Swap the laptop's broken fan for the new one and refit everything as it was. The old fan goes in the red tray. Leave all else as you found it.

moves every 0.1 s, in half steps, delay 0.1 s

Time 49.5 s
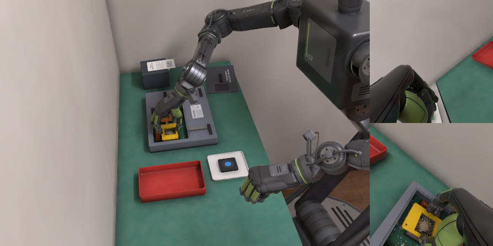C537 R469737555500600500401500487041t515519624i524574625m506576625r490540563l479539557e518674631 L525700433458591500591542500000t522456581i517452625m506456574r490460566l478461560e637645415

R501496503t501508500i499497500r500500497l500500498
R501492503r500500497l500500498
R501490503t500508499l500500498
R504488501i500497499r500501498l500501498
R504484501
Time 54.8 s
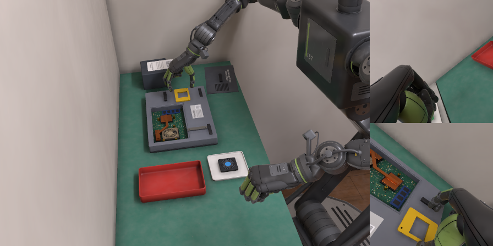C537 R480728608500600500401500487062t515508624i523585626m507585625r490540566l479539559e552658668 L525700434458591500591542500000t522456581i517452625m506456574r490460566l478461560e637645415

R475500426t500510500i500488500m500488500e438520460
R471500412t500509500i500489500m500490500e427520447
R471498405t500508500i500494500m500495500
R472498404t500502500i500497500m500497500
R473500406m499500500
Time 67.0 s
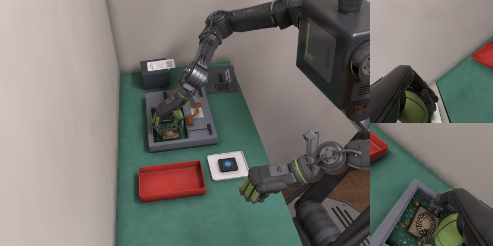C537 R470739555499600500401499487047t515514624i523576625m507577625r490541565l478539560e519676631 L525700433458591500591542500000t522456581i517452625m506456574r490460566l478461560e637645415

Ri500496501m500499500
Rt500503500i501500500m500498499
R504502501t500510499i500498499m499496498r500500499l501501499
Rt501515498i500495498m499493498r500500497l501500497
Rt501515498i499494499m499492498
Rr500500497l501500497
Rr500500497l501500497
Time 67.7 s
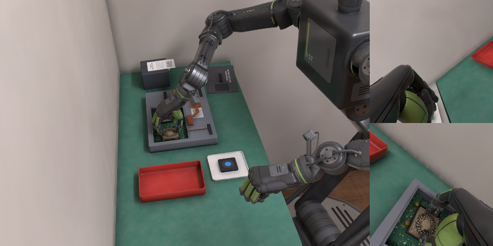C537 R470739555499600500401499487041t515519624i524573625m506576625r490541564l479539558e519676631 L525700433458591500591542500000t522456581i517452625m506456574r490460566l478461560e637645415

R501500503
R501496503r500500497l500500498
R503492503
R503488503r500501497l500501498
R501482503
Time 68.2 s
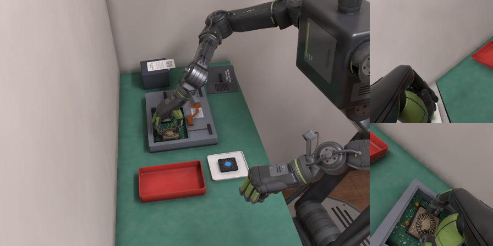C537 R470738555499600500401499487041t515519624i523574625m506576625r490540559l479539554e519676631 L524700433458591500591542500000t522456581i517452625m506456574r490460566l478461560e637645415

R501476503
R501470503r500501499l500501499
R502468501
R500476500
R499488502r499501499l500501499
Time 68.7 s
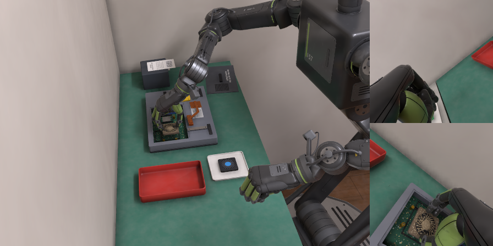C537 R470732555499600500401499487041t515519624i523573625m506575625r490542557l479541552e519673632 L525700433458591500591542500000t522456581i517452625m506456574r490460566l478461560e637645415

hold
hold
hold
R501480503e497484503
R503462499499500502500
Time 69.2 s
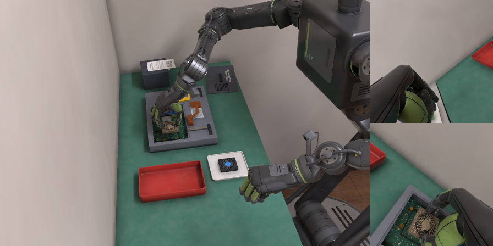C537 R470731555499600500401499487041t515519624i523573625m506575625r489543556l478542551e518673632 L525700433458591500591542500000t522456581i517452625m506456574r490460566l478461560e637645415

R503446484498500506500
R507442467499500508500
R509454442498500518500
R511472419497500528500
R513488407495500532500e477518425
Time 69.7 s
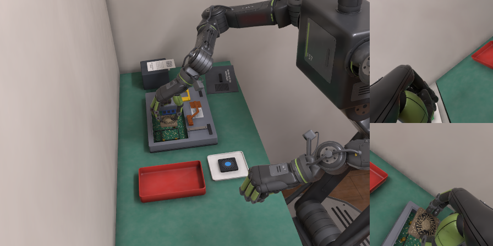C537 R471719546489599499402489487041t515519624i523573625m506575625r489543556l478542551e515669628 L525700433458591500591542500000t522456581i517452625m506456574r490460566l478461560e637645415

R512492403495500532500e481520415
R510494402497500520500e485518404
R509498401499500504500e488510401
R504500402500500487500e493500398
R504500404503500473500e498492396
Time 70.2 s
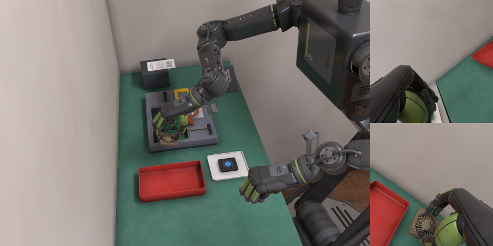C537 R472718519473596497405473487041t515519624i523573625m506575625r489543556l478542551e511673604 L525700433458591500591542500000t522456581i517452625m506456574r490460566l478461560e637645415

R503502404505500468500e506490392
R503510412504498470500e512490398
R503522436501498479500
R502534463500500487500
R501538485
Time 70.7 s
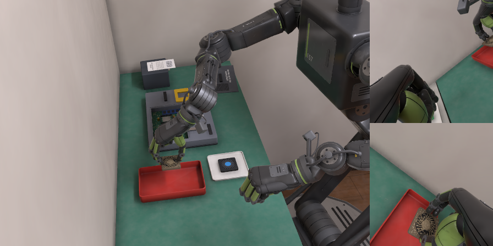C537 R474722496498600500401498486041t515519624i523573625m506575625r489543556l478542551e512672578 L525700433458591500591542500000t522456581i517452625m506456574r490460566l478461560e637645415

R499530497
R501518503
hold
hold
hold
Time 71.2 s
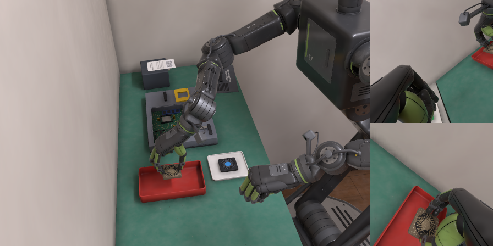C537 R474728495499600500401499487041t515519624i523573625m506575625r489543556l478542551e514675575 L525700433458591500591542500000t522456581i517452625m506456574r490460566l478461560e637645415

hold
hold
R501496504
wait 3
R501510504
R498526506
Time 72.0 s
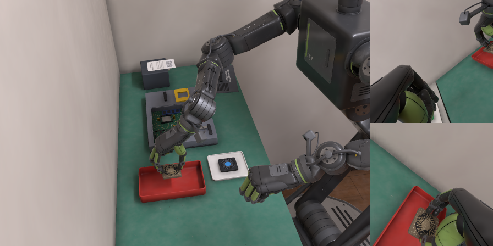C537 R473728495499600500401499487041t515519624i523573625m506575625r489543556l478542551e514675575 L525700433458591500591542500000t522456581i517452625m506456574r490460566l478461560e637645415

R498540506500502500500
R498542506
R498536506
R500526506
R501516504
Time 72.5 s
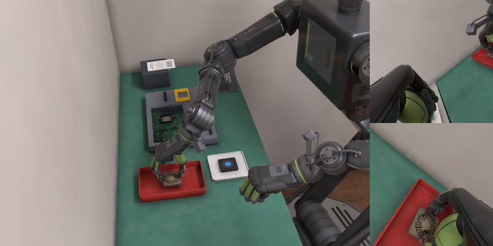C537 R473737496499600500401499487041t515519624i523573625m506575625r489543556l478542551e516680575 L525700433458591500591542500000t522456581i517452625m506456574r490460566l478461560e637645415

R501512503
R502506501
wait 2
R501500503t501509498i500496499m500494498l500500501
Rt501500500i500503500m500501500r500500502
R501498503t501491500i500512500m500509500r501498507l501498504
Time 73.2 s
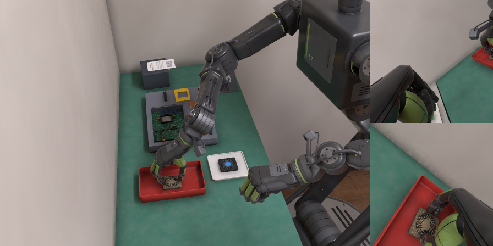C537 R473740496499600500401499487041t514519624i523573625m506575625r489543556l478542551e517681574 L525700433458591500591542500000t522456581i517452625m506456574r490460566l478461560e637645415

R501496503t501488500i500514500m500512500r501498509l501497507
R501494503t501486500l501498506
R501494503t500489500r500500504
R501492503t500495500l500500502
R501490503t500501500
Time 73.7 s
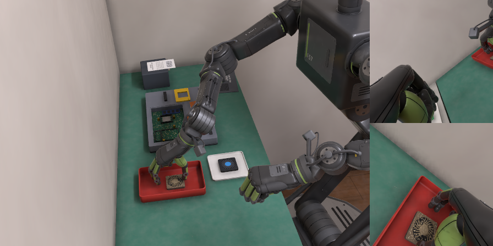C537 R473740496499600500401499487065t515507624i523586625m506587625r490540565l479539558e517681574 L525700433458591500591542500000t522456581i517452625m506456574r490460566l478461560e637645415

R501478503
R501464503e491478501
R503440503e486466504
R507422504
R520428509497492501500
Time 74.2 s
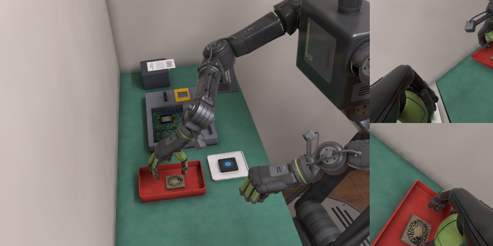C537 R473732496498600500401498487067t515506624i523587625m506587625r490541566l478539559e515677575 L525700433458591500591542500000t522456581i517452625m506456574r490460566l478461560e637645415

R530446512497484503500
R531464515496474507500
R528480512494468511500
R529490514494466511500
R531492513494466511500
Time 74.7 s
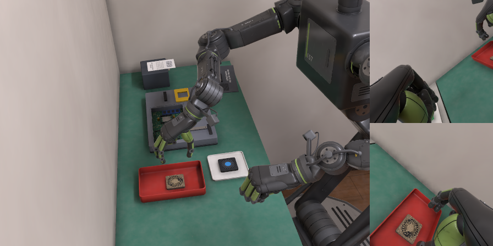C537 R478719498494600496404494473067t515506624i523587625m506587625r490541566l478539559e511673586 L525700433458591500591542500000t522456581i517452625m506456574r490460566l478461560e637645415

R533494514494466511500e496498549
R537496515494464511500
R537496517494464511500
R537498517494466511500
R536498519494466511500
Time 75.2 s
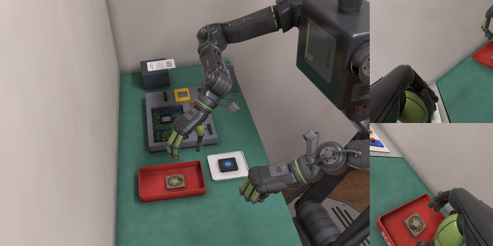C537 R488718502486598487421481442067t515506624i523587625m506587625r490541566l478539559e510674600 L525700433458591500591542500000t522456581i517452625m506456574r490460566l478461560e637645415

R538498517495466509500
R537498517497466508500
R537498515501466504500e500480536
R535498514506466500500
R533498514510466497500
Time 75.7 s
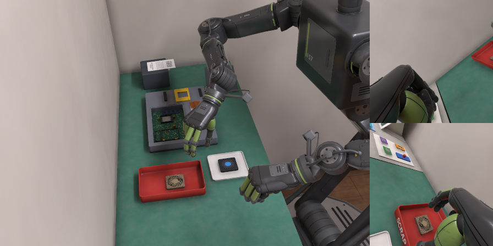C537 R497718505484596479445473421067t515506624i523587625m506587625r490541566l478539559e512673612 L525700433458591500591542500000t522456581i517452625m506456574r490460566l478461560e637645415

R533500514512464496500
R535500514514464496500
R535498514514466496500
R533500514514466496500
R531502513512466496500
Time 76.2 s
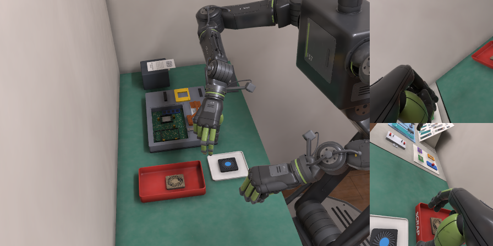C537 R507718509492599486473484405067t515506624i523587625m506587625r490541566l478539559e510663615 L525700433458591500591542500000t522456581i517452625m506456574r490460566l478461560e637645415

R530504510512466496500
R526508509514466496500
R525510508514466496500
R524514510510472497500e496488480
R524520510508478496500e498498489
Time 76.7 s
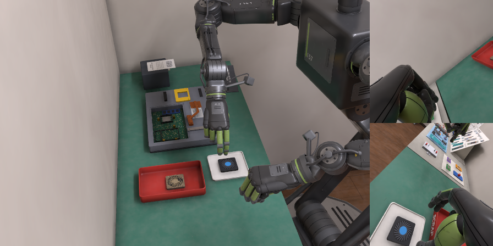C537 R514720512498600495501495400067t515506624i523587625m506587625r490541566l478539559e509655611 L525700433458591500591542500000t522456581i517452625m506456574r490460566l478461560e637645415

R520536509505486498500
R518552508
R513552506
R505540504
R501520503
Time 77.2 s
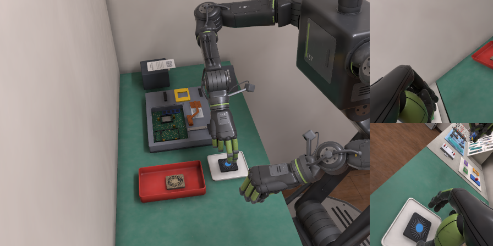C537 R519731514501600500515500401067t515506624i523587625m506587625r490541566l478539559e509660609 L525700433458591500591542500000t522456581i517452625m506456574r490460566l478461560e637645415

hold
hold
R496506499499500502500
R493516496
R495520496
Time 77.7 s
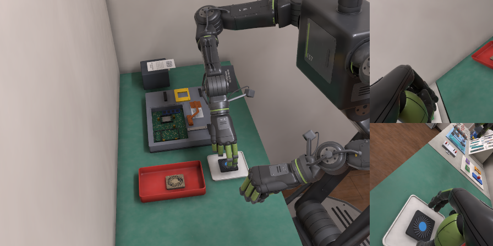C537 R518735513500600500515500401067t515506624i523587625m506587625r490541566l478539559e509662609 L525700433458591500591542500000t522456581i517452625m506456574r490460566l478461560e637645415

R496520499
R497518501
R499514502
R501508503
hold
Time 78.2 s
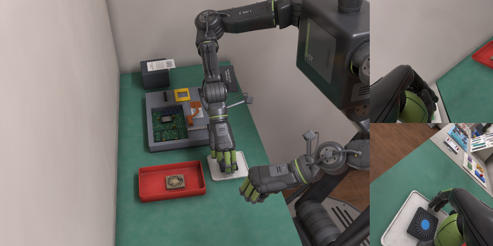C537 R518740512500600500515500401067t515506624i523587625m506587625r490541566l478539559e509665607 L525700433458591500591542500000t522456581i517452625m506456574r490460566l478461560e637645415

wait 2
Rt500506500i500494500m500495500
hold
Rt500506500i500494500m500495500
Rt500505500i500495500m500495500
Rt500504500i500495500m500495500
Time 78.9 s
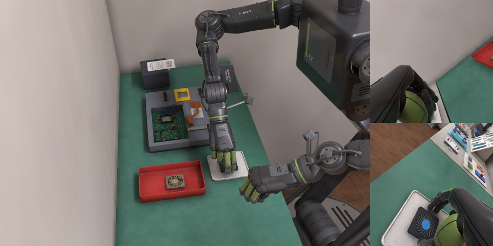C537 R518740512500600500515500401056t515511624i523581625m506582625r490541566l478539559e509665607 L525700433458591500591542500000t522456581i517452625m506456574r490460566l478461560e637645415

Rt500504500i500495500m500495500
Rt500499500i500501500m500495500
Rm500495500
Rt500504500i500498500m500499500
Rt500510499i500495500m500499499r500500498l500500498
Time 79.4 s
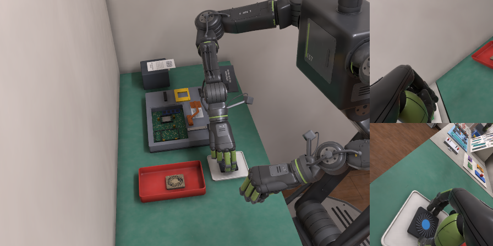C537 R518740512500600500515500401050t515513624i524578625m506577625r490541566l478539559e509665607 L525700433458591500591542500000t522456581i517452625m506456574r490460566l478461560e637645415

Rt500509500m500498499r500500497
Rt500508499i500496499m500496499l501500497
R502498501t500507500i500496500m500496500r500500497l501501498
R502494501t500508499i500496499m500496499r500500497l501501498
R501490503t500509499i500497500m500495499l500501498
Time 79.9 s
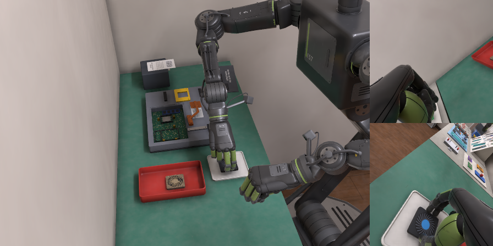C537 R518740512500600500515500401041t515518624i524573625m506575625r490541563l479539556e509665607 L525700433458591500591542500000t522456581i517452625m506456574r490460566l478461560e637645415

R501486503t501509498i499496499r500500497l500500498
R501482503t501511498m500494498l500500498
R501474503t501512498i499495499m500493498r499501497l500501498e497480501
R502476501l500501498
R502486501
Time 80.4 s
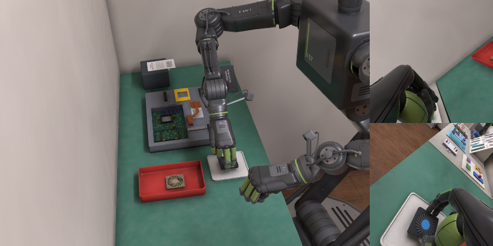C537 R518736513500600500515500401041t514519624i523573625m506575625r490541559l479540553e509663608 L525700433458591500591542500000t522456581i517452625m506456574r490460566l478461560e637645415

Rr500501498l500501498
hold
hold
R501480503
R499460504
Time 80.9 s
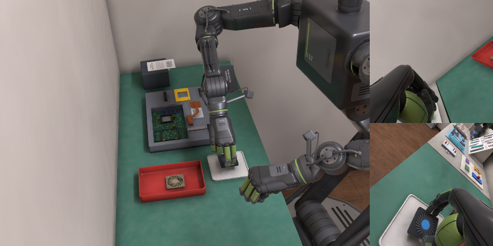C537 R518735512500600500515500401041t514519624i523573625m506575625r490542556l478542551e509662608 L525700433458591500591542500000t522456581i517452625m506456574r490460566l478461560e637645415

R489440513499502502500
R482434521497506501500
R479448524493516502500
R481472525489528502500e508482543
R478482526486532504500
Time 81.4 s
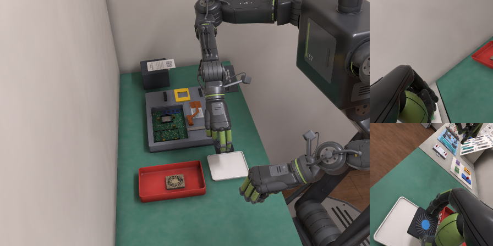C537 R514722516499600498509498400041t514519624i523572625m506575625r490542556l478542551e509655614 L525700433458591500591542500000t522456581i517452625m506456574r490460566l478461560e637645415

R476486528484532503500
R472490531484532503500
R471494534486534504500
R469496534486534504500
R469496534486532504500
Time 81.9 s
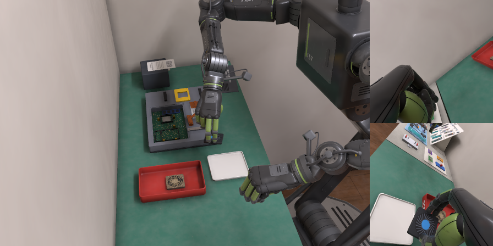C537 R507719523493599486479484404041t514519624i523572625m506575625r490542556l478542551e514658628 L525700433458591500591542500000t522456581i517452625m506456574r490460566l478461560e637645415

R469496536486532504500
R469498536486534504500
R469498536486534504500
R469498534486532504500
R467498533492534499500
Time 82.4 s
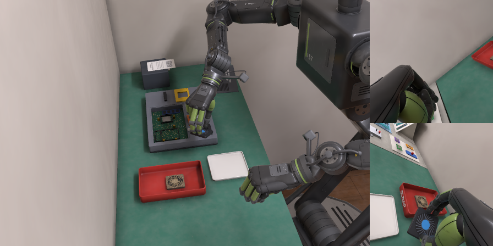C537 R498718531484596477451472418041t514519624i523572625m506575625r490542556l478542551e521668639 L525700433458591500591542500000t522456581i517452625m506456574r490460566l478461560e637645415

R468498531499534496500
R468498531503532491500e498494499
R466498531506532489500e492488493
R466498531508534488500
R466498531507534486500
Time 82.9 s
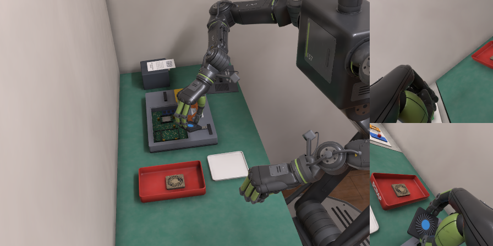C537 R488718539482597481427474437041t514519624i523573625m506575625r490542556l478542551e523670641 L525700433458591500591542500000t522456581i517452625m506456574r490460566l478461560e637645415

R466498531506532487500
R466500531508532488500
R469502529508534488500
R469504528506534487500
R473508524506532487500
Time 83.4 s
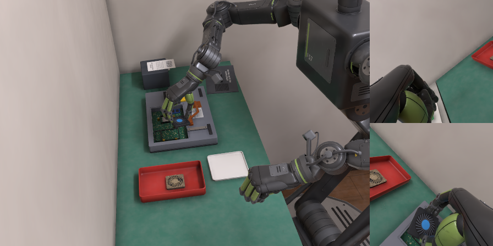C537 R479719548490599493408488462041t514519624i523573625m506575625r490542556l478542551e520669637 L525700433458591500591542500000t522456581i517452625m506456574r490460566l478461560e637645415

R475510523506532487500
R481510519506528487500e486494474
R484512516505522491500
R484522516504514495500
R485536518
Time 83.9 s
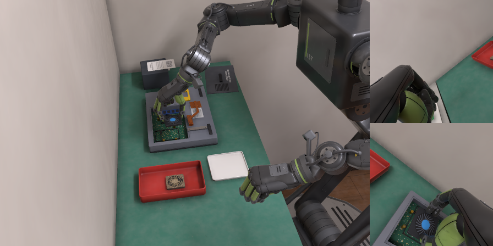C537 R473722553500600500401500486041t514519624i523573625m506575625r490542556l478542551e517668631 L525700433458591500591542500000t522456581i517452625m506456574r490460566l478461560e637645415

R489542513
R492544510
R498540506
R501532503
R502518501
